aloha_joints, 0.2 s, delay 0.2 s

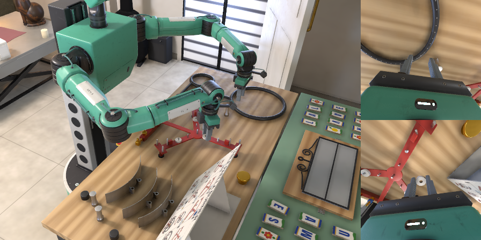R joints 85 25 -79 82 84 -99 9, 667 -116 125, -1 -2 -100, 72 -69 1, 26. L joints 89 43 -92 85 -90 88 -138, 672 277 91, 0 0 -100, 0 -100 0, 44. Torso joints 558. Base. Camera 1037 -1076 1006, -36 70 -62, 88 48 3
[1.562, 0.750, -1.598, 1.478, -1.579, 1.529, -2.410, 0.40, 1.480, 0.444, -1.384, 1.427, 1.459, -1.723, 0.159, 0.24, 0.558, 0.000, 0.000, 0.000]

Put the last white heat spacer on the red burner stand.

[1.564, 0.750, -1.597, 1.479, -1.578, 1.531, -2.409, 0.40, 1.467, 0.261, -1.404, 1.233, 1.415, -1.678, 0.117, 0.00, 0.557, 0.000, 0.000, 0.000]
